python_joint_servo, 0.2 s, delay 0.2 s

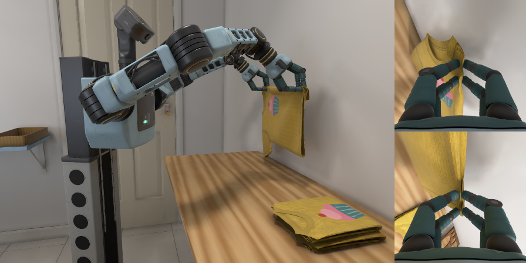R joints 119 9 -96 68 -101 69 -126, 648 25 1145, 73 13 -67, 66 12 74, 1, tips 19 -9 128, 19 8 129, -19 10 129, -19 -7 129. L joints 143 66 -120 101 -99 70 44, 585 376 1145, 73 13 -67, 66 12 74, 0, tips 18 10 129, 19 -7 128, -19 -8 129, -19 9 129. Torso joints 616. Base. Camera 413 -869 1140, -12 98 -17, 99 13 0
right.servo_j([2.075, 0.151, -1.678, 1.187, -1.755, 1.201, -2.191])
right.gripper.move(0.001)
right.move_thumb(0.019, -0.009, 0.128)
right.move_index(0.019, 0.008, 0.129)
right.move_middle(-0.019, 0.010, 0.129)
right.move_ring(-0.019, -0.007, 0.129)
left.servo_j([2.496, 1.158, -2.090, 1.757, -1.732, 1.215, 0.762])
left.gripper.move(0.000)
left.move_thumb(0.018, 0.010, 0.129)
left.move_index(0.019, -0.007, 0.128)
left.move_middle(-0.019, -0.008, 0.129)
left.move_ring(-0.019, 0.009, 0.129)
torso.move(0.616)
base.move(0.000, 0.000, 0.000)

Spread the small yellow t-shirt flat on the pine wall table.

right.servo_j([2.067, 0.170, -1.680, 1.167, -1.752, 1.193, -2.223])
right.gripper.move(0.000)
right.move_thumb(0.018, 0.011, 0.117)
right.move_index(0.019, -0.022, 0.108)
right.move_middle(-0.019, -0.022, 0.108)
right.move_ring(-0.019, 0.022, 0.107)
left.servo_j([2.460, 1.097, -2.081, 1.710, -1.714, 1.185, 0.766])
left.move_thumb(0.018, -0.011, 0.117)
left.move_index(0.019, 0.023, 0.108)
left.move_middle(-0.019, 0.022, 0.108)
left.move_ring(-0.019, -0.023, 0.108)
base.move(-0.008, 0.005, 0.010)
